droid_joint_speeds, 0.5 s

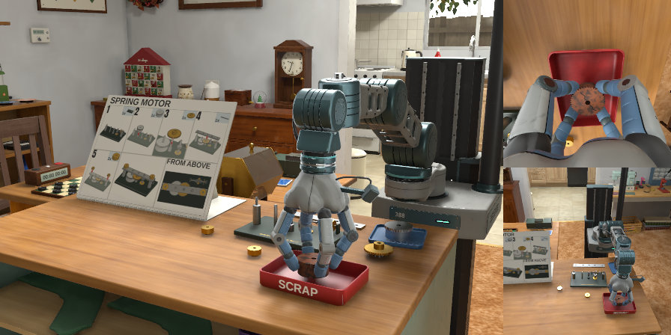R joints -4 5 54 40 1 84 47, 757 3 43, 4 0 -100, 66 -75 3, 48, tips 0 -32 157, 33 0 157, 0 35 157, -33 0 157. Torso joints 511. Base. Camera 1602 385 423, -84 -50 -23, -51 86 -1

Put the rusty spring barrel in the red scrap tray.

[-0.01, 0.02, 0.00, 0.11, -0.01, -0.10, 0.01, 0.67, 0.000, -0.045, 0.015, 0.065, 0.000, 0.027, 0.000, 0.063, 0.025, -0.065, 0.000, 0.027, 0.000, 0.000, 0.000, 0.000]
